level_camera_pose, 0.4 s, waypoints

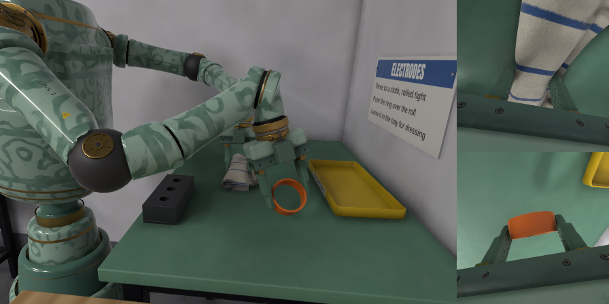R 122 252 533, 29 95 -8, 92 -26 29, 67. L 38 301 805, -1 99 -17, 99 -1 -11, 51. Base. Camera 1184, 1 30 95, 100 -3 0
R531563383529595492592474529067 L509575451499599483599499489051 B500500500

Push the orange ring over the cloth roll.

R517563394522593529597475506052 L509570451499599484599499489034
